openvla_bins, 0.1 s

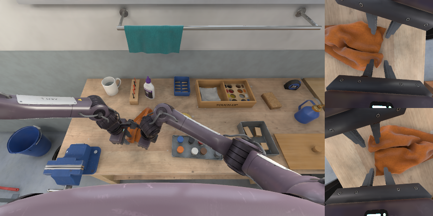R -86 169 738, -19 48 86, 32 -80 52, 28. L -175 159 744, 21 55 81, -14 83 -54, 28. Base. Head 0 56. Camera 739, 0 -56 -83

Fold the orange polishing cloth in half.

128 130 131 128 128 128 66 128 130 131 128 128 129 66 128 128 128 128 128
